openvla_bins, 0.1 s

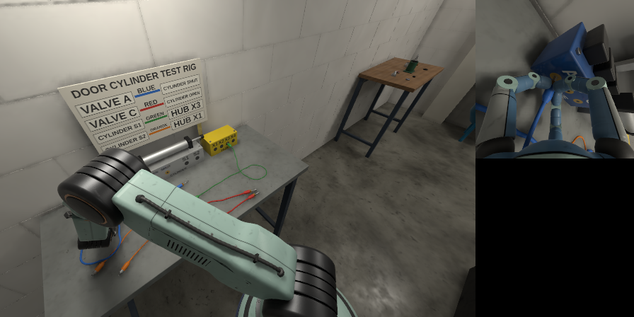R -526 182 773, -48 -15 87, 63 -74 23, 8, tips 0 -14 133, 5 3 130, -11 10 133. Base. Camera 704, 0 -73 -68

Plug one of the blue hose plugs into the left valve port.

128 128 128 128 128 128 15 128 124 130 129 128 128 124 131 130 128 128 128
